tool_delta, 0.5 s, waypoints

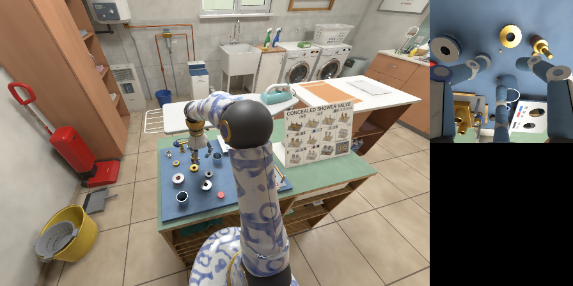R -71 567 506, 1 100 0, 16 0 99, 46, tips 0 -31 146, 27 16 146, -27 16 146. Base. Camera 686, 0 68 73, 100 0 0

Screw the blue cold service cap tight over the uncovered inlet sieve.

R616517517499500474501t500500500i500500500m500500500 B500500500
